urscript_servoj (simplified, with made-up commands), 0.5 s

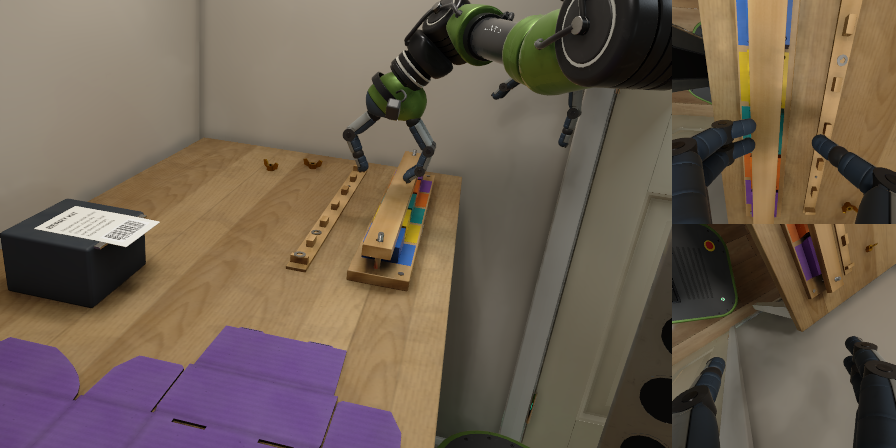R joints 2 -42 136 -1 -110 -2, 230 -226 161, 41 0 -91, 91 0 41, 126, tips 0 -75 146, 12 74 147, -12 74 147. L joints -39 -21 111 -37 -72 -113, 340 95 89, 1 1 -100, 93 37 1, 57, tips 0 37 137, 12 -36 138, -12 -37 140. Torso joints 770. Base. Camera -105 880 373, 52 -76 -39, -80 -59 9
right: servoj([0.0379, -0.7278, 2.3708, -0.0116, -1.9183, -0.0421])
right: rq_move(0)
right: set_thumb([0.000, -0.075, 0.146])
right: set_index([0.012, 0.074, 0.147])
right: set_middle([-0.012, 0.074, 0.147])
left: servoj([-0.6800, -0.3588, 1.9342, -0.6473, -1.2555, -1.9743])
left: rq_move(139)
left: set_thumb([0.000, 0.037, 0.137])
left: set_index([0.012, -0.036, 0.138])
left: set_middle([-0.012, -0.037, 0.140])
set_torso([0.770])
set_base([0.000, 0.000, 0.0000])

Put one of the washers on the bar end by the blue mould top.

left: servoj([-0.5445, -0.3898, 1.9546, -0.6036, -1.1428, -2.1090])
left: rq_move(215)
left: set_thumb([0.000, 0.020, 0.129])
left: set_index([0.012, -0.020, 0.130])
left: set_middle([-0.012, -0.021, 0.130])
set_base([0.000, 0.000, -0.0001])
